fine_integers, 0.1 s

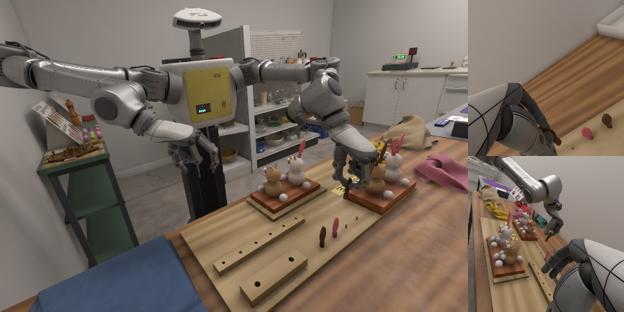R 535 -268 205, 0 26 -97, 70 69 18, 67, tips 12 9 134, 26 92 135, 7 92 135, -11 44 71. L 774 15 136, -3 -2 -100, -100 -4 3, 0, tips 18 -43 122, 19 -59 124, 7 -47 71, -11 -44 63. Base. Camera 1024 -452 441, -79 47 -39, 55 83 -9
53514,-26765,20495,-11497,-27909,-3682,6679,1181,928,13398,2615,9211,13527,698,9242,13538,-1101,4356,7094,77411,1475,13640,22360,-21554,-104,0,1844,-4312,12214,1937,-5902,12397,714,-4727,7074,-1059,-4445,6273,0,0,0

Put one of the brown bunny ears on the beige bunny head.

53497,-26773,20474,-11503,-27911,-3684,6721,1198,933,13401,2615,9286,13522,770,9236,13536,-1101,4319,7031,75830,1215,18049,22216,-21428,347,0,1822,-4741,12021,1993,-5440,12115,712,-4801,6997,-1059,-4624,6191,-6,-3,-1
